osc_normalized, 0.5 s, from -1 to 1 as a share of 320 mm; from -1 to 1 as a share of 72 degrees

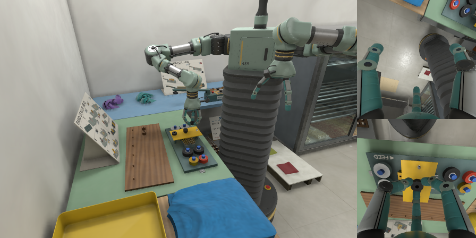R 319 -270 129, 1 -1 -100, 97 24 0, 21, tips 0 -17 146, 16 10 146, -17 10 146. L 435 122 361, 0 0 -100, 0 -100 0, 142, tips 0 82 147, 71 -41 147, -71 -41 147. Base. Camera 1268 94 674, -80 -38 -46, -41 91 -4

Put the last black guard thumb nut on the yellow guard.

[-0.018, 0.030, -0.062, 0.001, 0.005, 0.111, 0.91, 0.000, -0.010, 0.006, 0.012, 0.006, 0.009, -0.012, 0.013, 0.007, 0.000, 0.002, 0.000, 0.000, 0.000, 0.000, -1.00, 0.000, 0.000, 0.000, 0.000, 0.000, 0.000, 0.000, 0.000, 0.000, 0.000, 0.000, 0.000]
